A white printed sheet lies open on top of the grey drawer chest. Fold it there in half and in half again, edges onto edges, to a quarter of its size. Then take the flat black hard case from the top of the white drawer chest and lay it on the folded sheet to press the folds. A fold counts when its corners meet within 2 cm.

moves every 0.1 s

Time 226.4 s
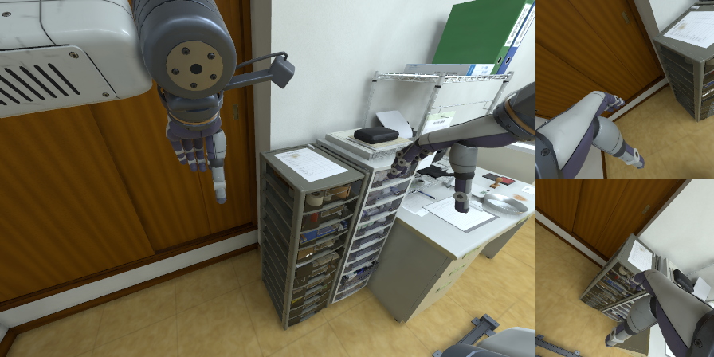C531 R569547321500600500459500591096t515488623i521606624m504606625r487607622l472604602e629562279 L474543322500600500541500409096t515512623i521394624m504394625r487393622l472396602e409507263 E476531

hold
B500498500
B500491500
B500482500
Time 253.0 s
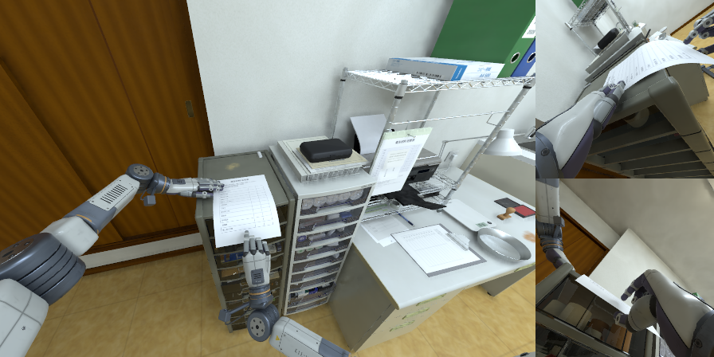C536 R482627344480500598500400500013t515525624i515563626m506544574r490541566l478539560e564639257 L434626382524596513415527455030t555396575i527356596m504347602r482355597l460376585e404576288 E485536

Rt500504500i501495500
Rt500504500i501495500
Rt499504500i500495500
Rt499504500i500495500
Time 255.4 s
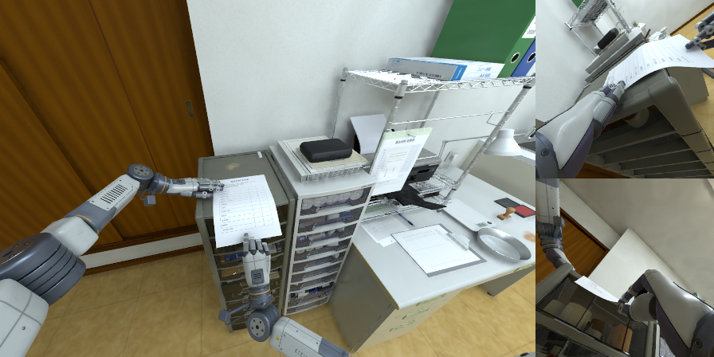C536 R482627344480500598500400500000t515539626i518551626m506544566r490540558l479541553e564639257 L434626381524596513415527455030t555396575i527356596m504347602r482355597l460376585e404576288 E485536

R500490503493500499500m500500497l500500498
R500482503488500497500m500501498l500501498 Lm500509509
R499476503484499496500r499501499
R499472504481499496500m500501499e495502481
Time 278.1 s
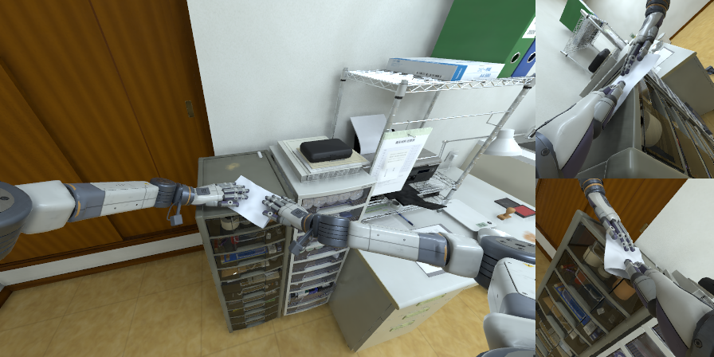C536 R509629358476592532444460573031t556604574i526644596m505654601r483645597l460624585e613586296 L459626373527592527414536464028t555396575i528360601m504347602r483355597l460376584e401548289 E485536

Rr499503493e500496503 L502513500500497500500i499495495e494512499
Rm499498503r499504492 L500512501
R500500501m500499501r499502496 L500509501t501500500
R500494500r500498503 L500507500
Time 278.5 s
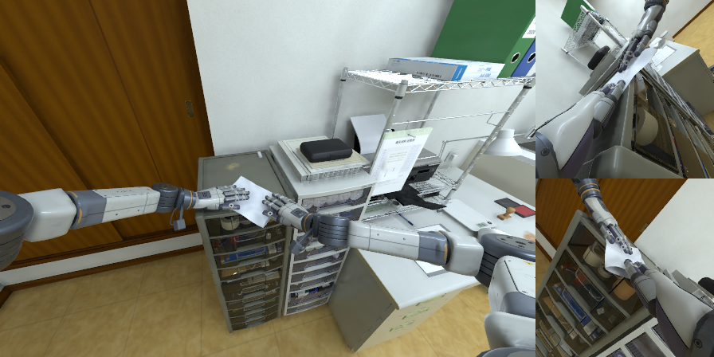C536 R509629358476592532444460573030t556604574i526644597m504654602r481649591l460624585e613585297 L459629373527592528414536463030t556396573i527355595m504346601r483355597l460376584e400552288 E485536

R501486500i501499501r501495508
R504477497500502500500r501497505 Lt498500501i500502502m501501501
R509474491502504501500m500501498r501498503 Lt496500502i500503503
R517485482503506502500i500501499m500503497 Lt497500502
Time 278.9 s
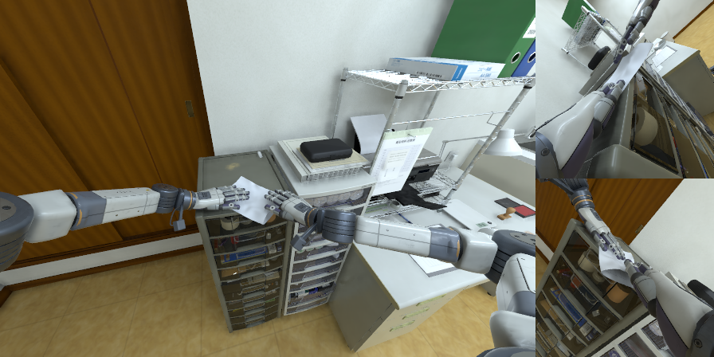C536 R512620355476591534447459574028t556604574i527643597m504651605r483645597l460624585e615581296 L459629373528592528415537463030t555395573i527355595m504346601r483355597l460376584e399552288 E485536

R523501475505509503500 Lt500501503i500504504
R526510472505510503500 Lt501502503
R526511472505510503500 Li501504505m501502502
R522509476505509503500m500502497 Lt499501502
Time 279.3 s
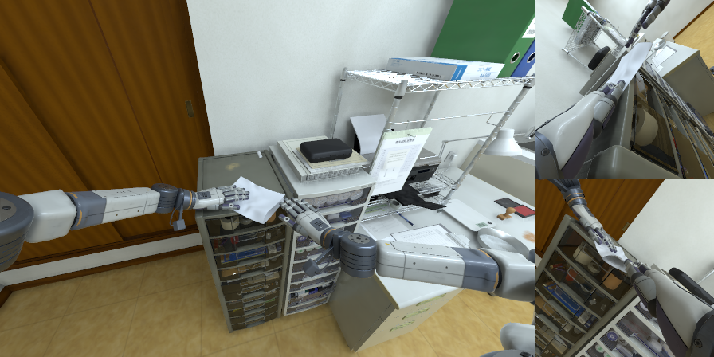C536 R522623345477587543459451577030t556604574i527644596m504653603r483645598l460624585e622580286 L459629373528592528415537463030t556396574i527356595m504347602r483355597l460376584e399552288 E485536

R517508481504507502500 Lt501502502
R509504490502504501500 Lt500502502i500504505
Rm500501498 Lt500502502
Rm500502497
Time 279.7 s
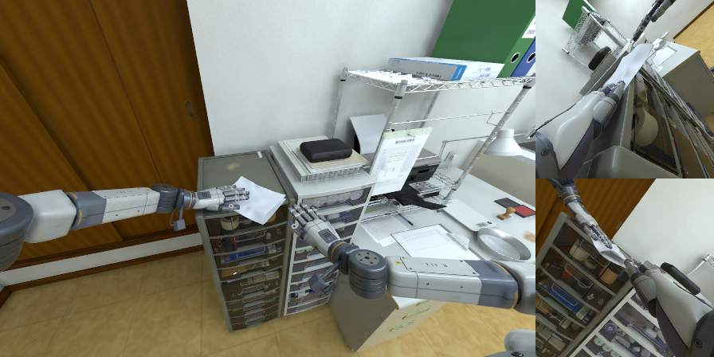C536 R525624341478586547464448578029t556604574i527644596m504651605r483645598l460624585e625579281 L459629373528592528415537463030t555396574i526356596m505347602r483355597l460376584e399552288 E485536

Lt500501502
Rm500503497 Lt499501502i501505505m500500501
R500501501 Lt499500502
R499507502501500500500m500503496 Lt500501502
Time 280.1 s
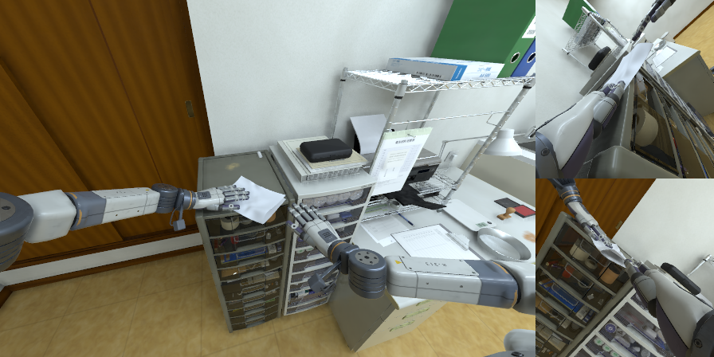C536 R525624341478586547464449578030t556604574i527644596m504653602r483645598l460624585e625579281 L459629373528592528415537463030t555396574i526356596m505347602r483355597l460376584e399552288 E485536

R497518502502500501500m500502497 Lm500499499
R494531502503500502500m500500499e492519501 Lt500501502m500500499
R491541502504499502500m500499501
R483541502504497502500
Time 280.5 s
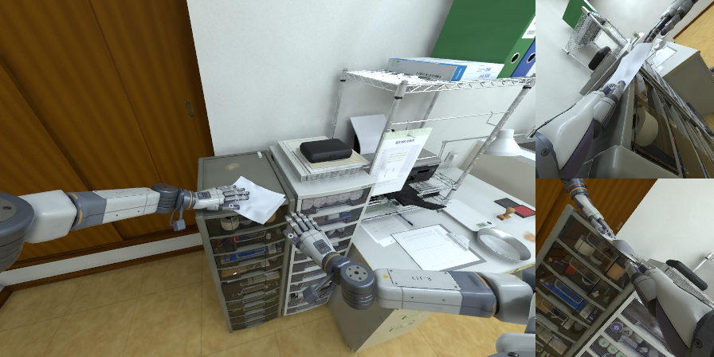C536 R523637342476583551464444575030t556604574i527644596m504654602r483645598l460624585e622586281 L459629373528592528415537463030t556396575i527356596m505347602r483355597l460376584e399552288 E485536

R472534501503494501500
R462519502502490501500 Li501505506
R455508502501488500500e477521517
R453500501499487500500
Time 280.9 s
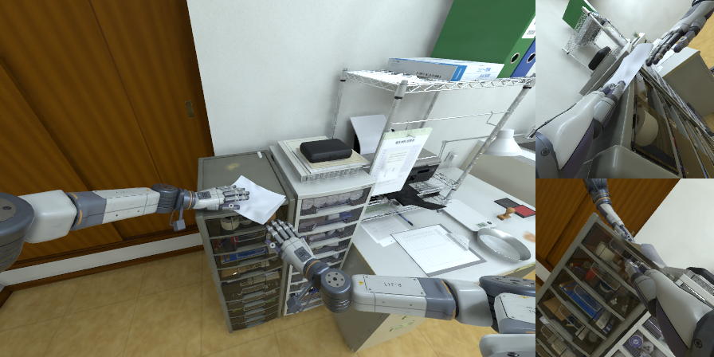C536 R507644342469581549455442568030t556604574i527644596m504653602r483645598l460624585e614598285 L459629373528592528415537463030t555396575i527356596m505347602r483355597l460376584e399552288 E485536

R452495501499487500500 Lt500501501
R459490501498490499500 Li501506506
R470483501497495498500
R482479500497498498500
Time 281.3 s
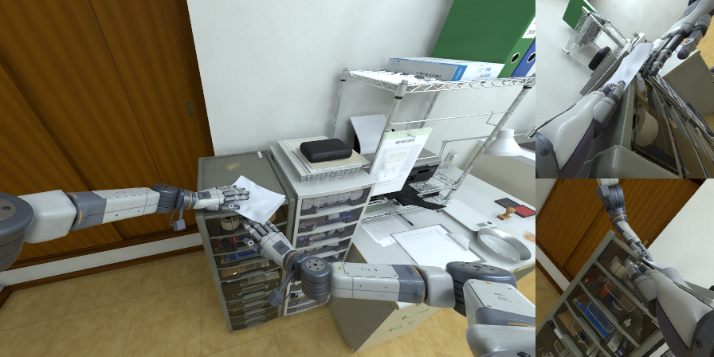C536 R492639342465584542447445564030t556604574i527644596m504653602r483645598l460624585e605601293 L459629373528592528415537463030t556396574i527356596m505347602r483355597l460376584e399552288 E485536

R492479500497499498500e496488515
R497481501e499486513 Lt500500501
R498483503498500498500e498489511
R495485504e495493510 Li501506506
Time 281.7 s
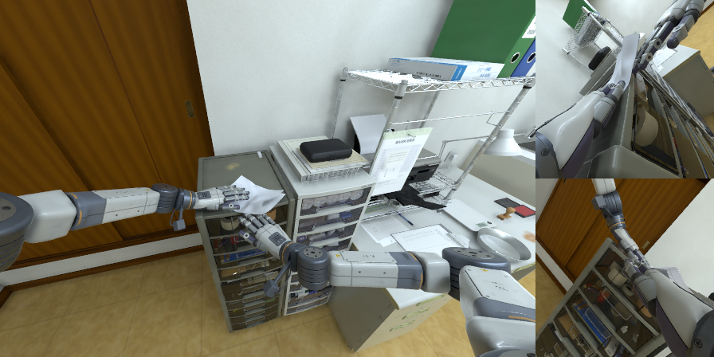C536 R490632341466585540445448565030t556604574i527644596m504653602r483645598l460624585e603597299 L459629373528592528415537463030t556396574i527356596m505347602r483355597l460376584e399552288 E485536

R493488505498500499500
R492491506498500499500 Lt500501501
R492493506
R492492507499500499500 Li501507507
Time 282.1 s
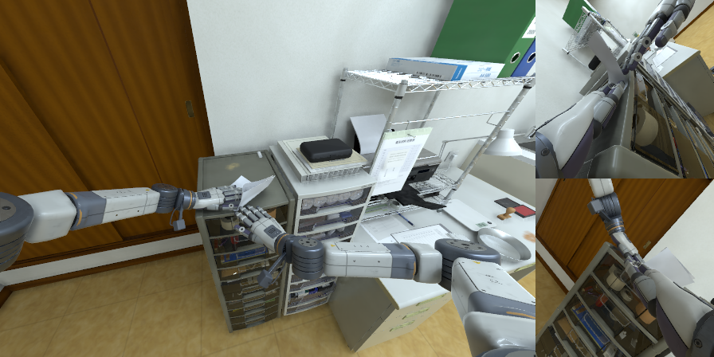C536 R487628343468587538444450566030t556604574i527644596m504653603r483645598l460624585e600595302 L459629373528592528415537463030t556396574i527356596m505347602r483355597l460376584e399552288 E485536

R493490507499500499500
R493488508499500499500m501501499 Lt499501502
R492488509498500499500 Lt500501502i501507507
R492490509498500498500m501502497
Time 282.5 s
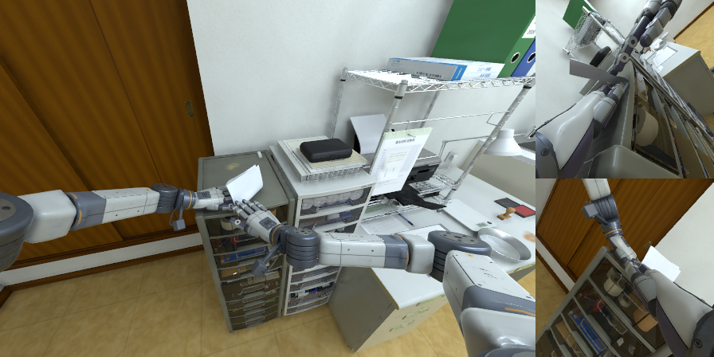C536 R484623346469588536443452567030t556604574i527644596m504653603r483645598l460624585e597593306 L459629373528592528415538463030t555396574i527357596m505347602r483355597l460376584e399552288 E485536

R492493509498500498500
R494496507498500498500m500502498 Li501506507
R495498506498500498500m500502498
R497500504
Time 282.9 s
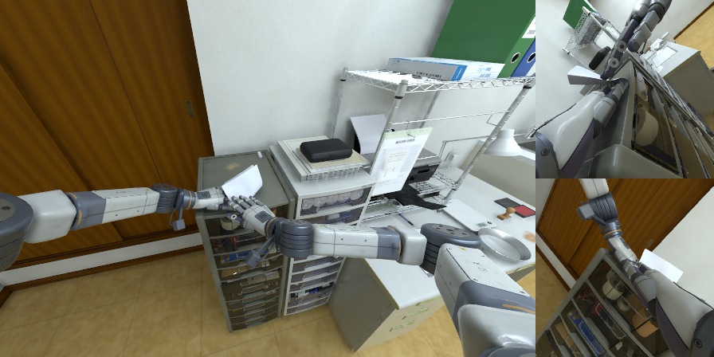C536 R482621348472590534442456569031t556604574i527644596m505654601r483645598l460624585e594591310 L459629373528592528415538463030t555396575i527356597m505347601r483355597l460376584e399552288 E485536

R498501503499500499500 Lt501501501
hold
Rm500499500
Rm500499501
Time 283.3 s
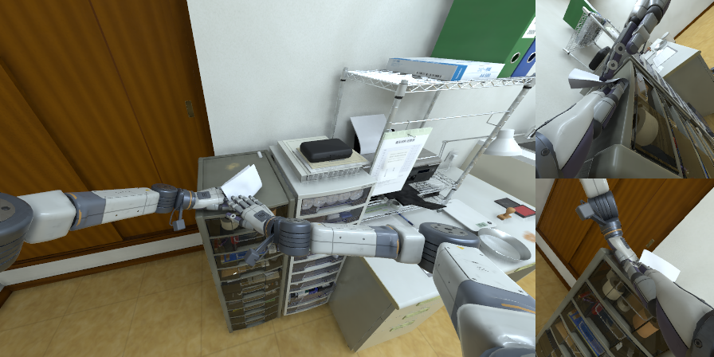C536 R482621349472590534442456569031t556604574i527644596m505655600r483645598l460624585e593591310 L459629373528592528415538463030t555396575i527356597m505347602r483355597l460376584e399553288 E485536

hold
hold
R508500498501500501500m500499502 Lt500501500
R516499495502500502500 Li502507507
R525501491503500503500
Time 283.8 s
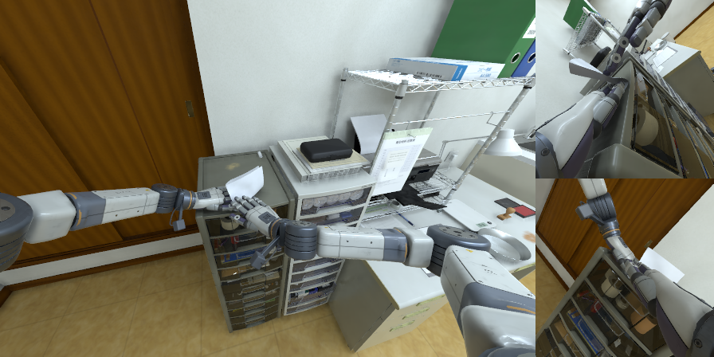C536 R486621347471589536443454568030t556604574i527644596m505654602r483645598l460624585e597591308 L459629373529592528415538463030t554396574i527356597m505347602r483355597l460376584e399553288 E485536

R529504489503500503500 Lt498499501
R530512488503500503500 Lt496498501
R526517490502500502500e525497477
R521524492502500502500e519500479 Lt498500500
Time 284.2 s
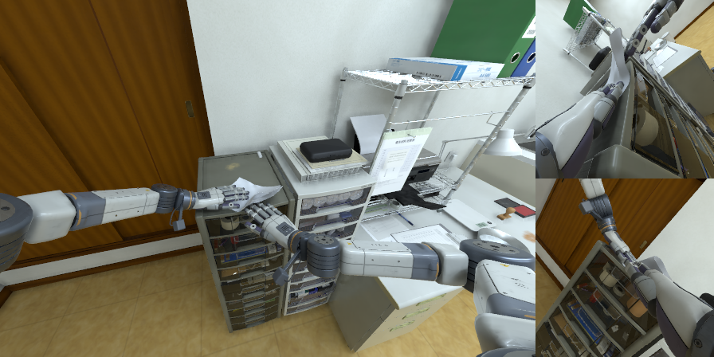C536 R497626343467586539445449566030t556604574i527644596m505653602r483645598l460624585e608591298 L459629373528592528415538463029t552395575i527357597m505347601r483355597l460376584e399553288 E485536

R516528495502500502500 L500504500
R511528497502500502500 L500498500t503501500
R507523499502500501500 L500488499t504501500
R503513500 L497473499499501502500
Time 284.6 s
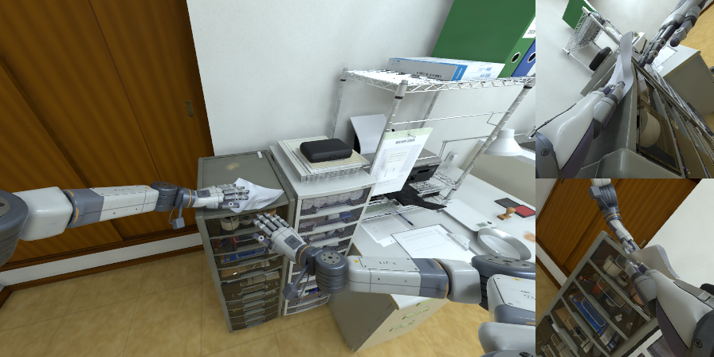C536 R501636341465584542446446564030t556604574i527644596m505653602r483645598l460624585e612593291 L459626372527592528414536463027t555396575i528362602m505347601r483355597l460376584e399550287 E485536

L491462497498501501500i500502503e492474492
L476468493495503499500i499495496e486486490
L463488488492505498500i498494494e481504487
L464512489493505498500i498497496e486518493
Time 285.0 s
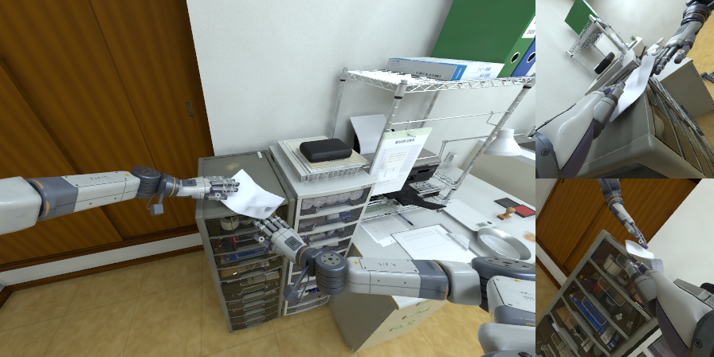C536 R501636341465584542446446564030t556604574i527644596m505653602r483645598l460624585e612594291 L449616369530593520413535465029t555396575i527358599m505347601r483355597l460376584e394545284 E485536

L474530492494504499500i499498497e495526500
L489532496
L497525499
L501516500
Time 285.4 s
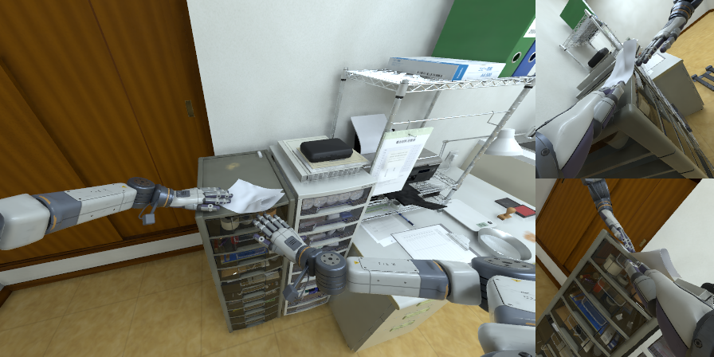C536 R501636341465584542446446564030t556604574i527644596m505653602r483645598l460624585e612594291 L444626367531594516413534466028t555396575i526359601m505347601r483355597l460376584e393553283 E485536

L501512500
L500508500i501498497
hold
Li502499498
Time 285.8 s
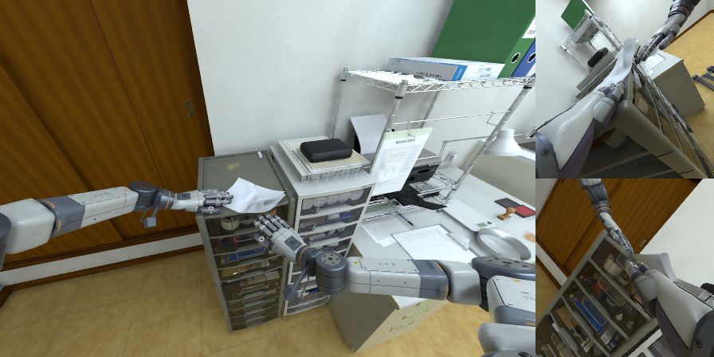C536 R501636341465584542446446564030t556604574i527644596m505653602r483645598l460624585e612594291 L445629367532593516413536466031t555396575i526355596m505345600r483355597l460376584e393556284 E485536

Li502499498m499502502
Li502499497m499502503
R502497501 Li502499497
R506493503499500500500 Lt501500499i502499497m499503504
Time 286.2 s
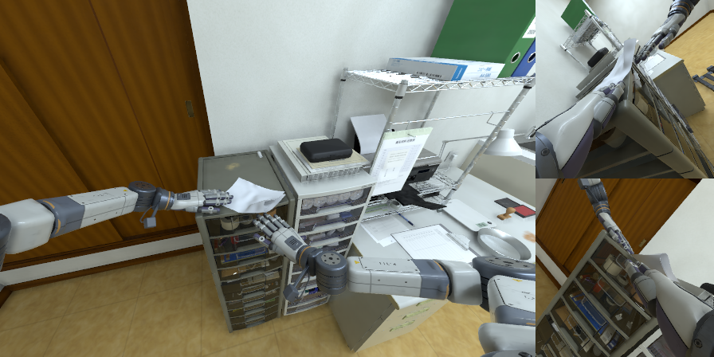C536 R502635342465584542446446564030t556604574i527644596m505653602r483645598l460624585e612594291 L445629367532593516413536466032t555396575i526355595m505345600r483354597l460376584e393556284 E485536

R509488506498502499500 Li502499496r499501501
R511484510497506498500 Li502498495m499504505
R509482515497511498500 Li501499496m499504505
R504482519497515498500 Li499502503m499505505r500502501
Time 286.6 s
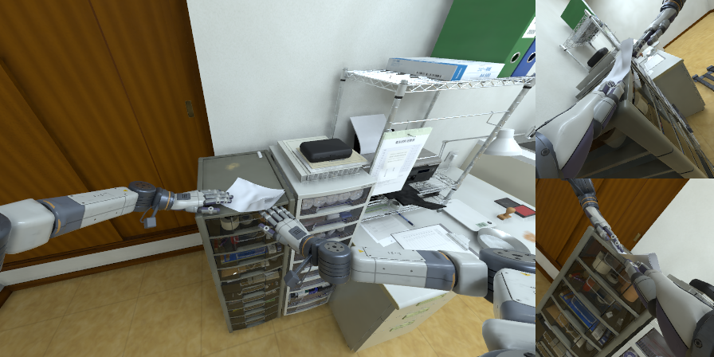C536 R505629346471586542452449571030t556604574i527644596m505653602r483645598l460624585e613589293 L444629367532593516413536466032t556396574i528353591m504345600r482355597l460376584e393556284 E485536

R497483521498516498500 Li499501503m500505506
R493483521499514499500e478505521 Lm500505506
R489483520499510499500e478503521 Lt499500500i499502503m500506506
R487483519499507499500 Lm500506507r500501502
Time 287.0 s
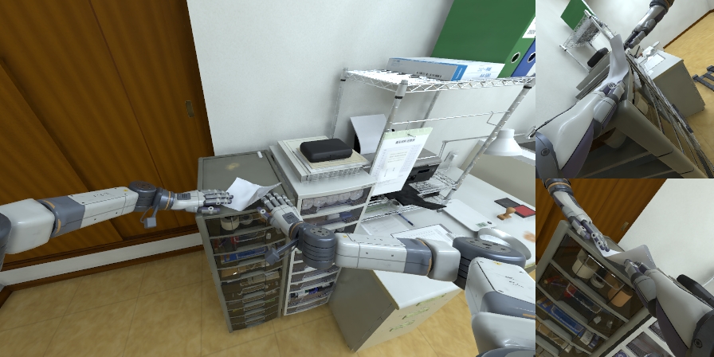C536 R503622354480588544464452580030t556604574i527644596m505653602r483645598l460624585e606591300 L445629367532593516413536466031t555396574i527355595m504345600r482356597l460376584e393556284 E485536

R484484517 Lm501506507r500501502
R482486516499502499500 Lt502500501m501506507
R479489515 Lm501507507
R477493515498500499500 Lt500500501
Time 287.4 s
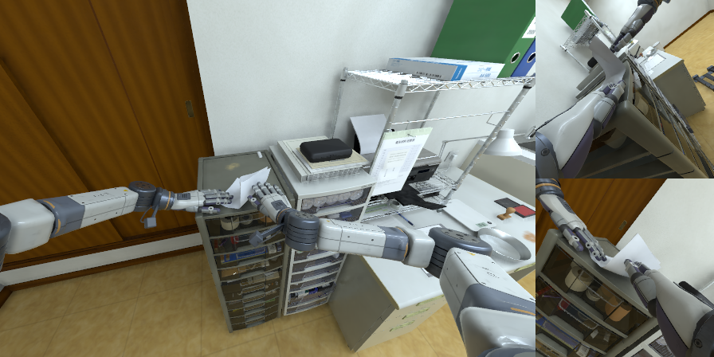C536 R495617360482588543466453582030t556604574i527644596m505653602r483645598l460624585e597592307 L445629367532593517413536466031t557396574i527356596m504346601r482356598l460376584e393556284 E485536

R478498514497499500500 Lt499500500i500502502m501507507
R481501512498498501500 Lt500500499
R485504509498498502500 Lt501500500
R489504507498498502500 Lt500499500i499502503m501507508r500500501
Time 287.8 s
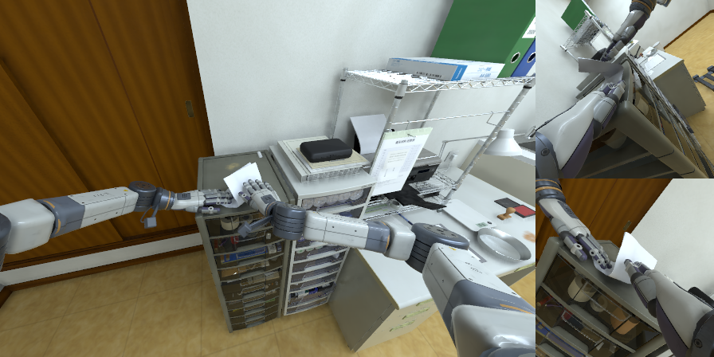C536 R488617364480590539465456583030t556604574i527644596m505653602r483645598l460624585e589593311 L445629367532593517413536466031t557396574i527356596m504346601r482356598l460376584e393556284 E485536

R492503505
hold
R499501501500499500500 Lt499500500m502508508r500500499
hold
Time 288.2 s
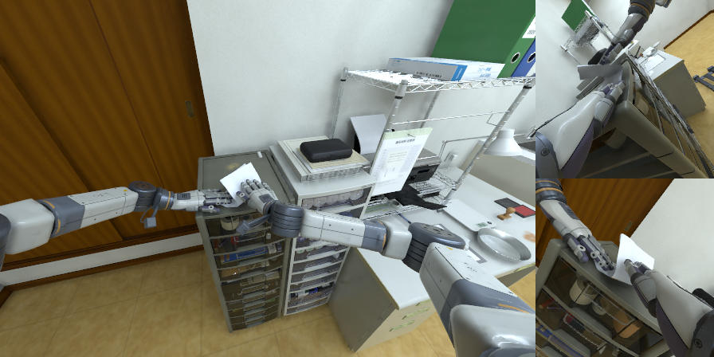C536 R487618365479590539464456582030t556604574i527644596m505653602r483645598l460624585e588594312 L445629367532593517413536466031t557397574i527356597m504346602r482356599l460376584e393556284 E485536

Lt498499500r500500499
Lt499500500r500500499
R498501501 Lt498499500i499502502r500500499
R495501500498498501500 Lt501500500r500500498
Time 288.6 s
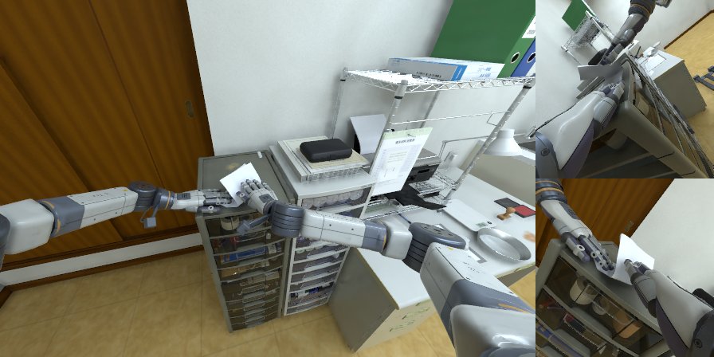C536 R486618365479590538464456582030t556604574i527644596m505653602r483645598l460624585e588594312 L445628368532593517413536466029t555396574i527357597m504347602r482357600l460376584e393556284 E485536

R491502500495496502500e497495504 Lt501500500r500500498
R489505500492493502500e499492505 Lr500500497
R488508501490490503500 Li499501501r500499496
R492510502490490503500 Lr500497494
